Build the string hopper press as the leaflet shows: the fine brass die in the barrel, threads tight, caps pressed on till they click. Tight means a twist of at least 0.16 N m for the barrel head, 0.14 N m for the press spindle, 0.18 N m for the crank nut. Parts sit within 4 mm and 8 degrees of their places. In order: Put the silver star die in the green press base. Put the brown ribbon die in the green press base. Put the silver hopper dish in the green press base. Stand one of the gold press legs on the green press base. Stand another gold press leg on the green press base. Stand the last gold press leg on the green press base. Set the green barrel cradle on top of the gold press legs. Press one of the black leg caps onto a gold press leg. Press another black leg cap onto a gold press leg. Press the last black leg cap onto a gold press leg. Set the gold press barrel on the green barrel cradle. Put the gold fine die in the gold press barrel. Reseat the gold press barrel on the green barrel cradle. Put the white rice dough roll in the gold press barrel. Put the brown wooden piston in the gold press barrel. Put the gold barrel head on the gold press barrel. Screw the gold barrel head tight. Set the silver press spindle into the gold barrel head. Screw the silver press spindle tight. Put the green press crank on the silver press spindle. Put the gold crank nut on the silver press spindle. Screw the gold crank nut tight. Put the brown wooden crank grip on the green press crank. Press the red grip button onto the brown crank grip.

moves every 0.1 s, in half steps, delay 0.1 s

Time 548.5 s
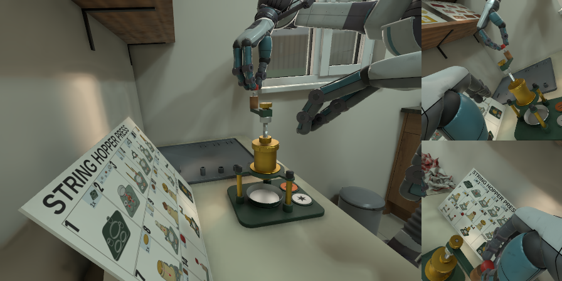C519 R529509385499600500417500445011t521537653i534570655m509565655e595437505 L549531311473590535554544428119t521514652i530370654m506370654e644442197

R500512500
R500510500
R500510500
hold
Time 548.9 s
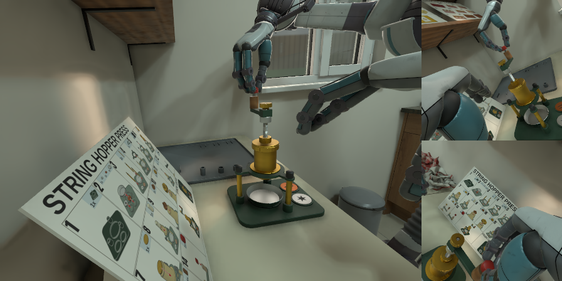C519 R529511385500600500417500445011t522537653i534571655m509565655e595438505 L549531311473590535554544428119t521514652i530370654m506370654e644442197

hold
hold
R500502500t501517495m500494496
R498504501e499492498
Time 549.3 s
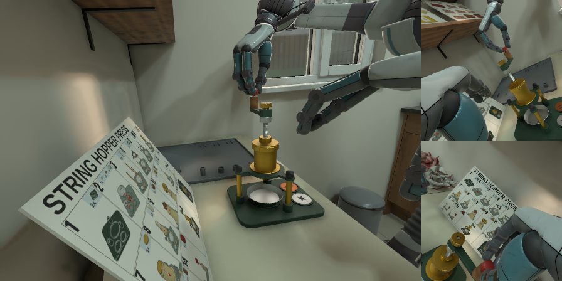C519 R529512385499600500417500445011t521537653i534571655m509565654e595438505 L549531311473590535554544428119t521514652i530370654m506370654e644442197

R497506500i498489496e497494497
R499506498t501513497i498491497m499496498
R500510500t501512497
R500512500t501514497m499495498
